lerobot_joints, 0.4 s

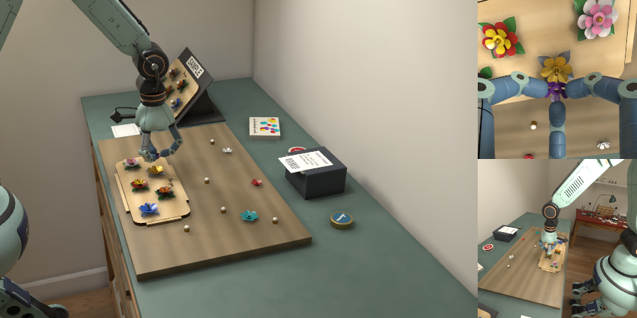R joints -1 16 120 0 37 -47, 396 9 78, 0 0 -100, 67 75 1, 19, tips 0 -19 132, 15 9 132, -14 8 131. Torso joints 271. Base. Camera 172 -1209 761, 30 82 -49, 94 -33 1
{"j1.pos": -1.1, "j2.pos": 15.5, "j3.pos": 119.6, "j4.pos": 0.2, "j5.pos": 36.5, "j6.pos": -47.3, "grip.pos": 13, "thumb_x.pos": 0.0, "thumb_y.pos": -19.4, "thumb_z.pos": 132.2, "index_x.pos": 15.4, "index_y.pos": 8.7, "index_z.pos": 132.1, "middle_x.pos": -13.6, "middle_y.pos": 7.8, "middle_z.pos": 131.5, "t1.pos": 271.2, "forward.pos": 0.0, "left.pos": 0.0, "turn_left.pos": 0.0}

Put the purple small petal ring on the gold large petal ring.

{"j1.pos": -1.3, "j2.pos": 15.5, "j3.pos": 120.2, "j4.pos": 0.4, "j5.pos": 36.4, "j6.pos": -47.3, "grip.pos": 3, "thumb_x.pos": 0.0, "thumb_y.pos": -14.4, "thumb_z.pos": 129.2, "index_x.pos": 11.4, "index_y.pos": 2.7, "index_z.pos": 128.1, "middle_x.pos": -9.9, "middle_y.pos": 5.1, "middle_z.pos": 129.3, "t1.pos": 271.2, "forward.pos": 0.1, "left.pos": 0.0, "turn_left.pos": 0.0}
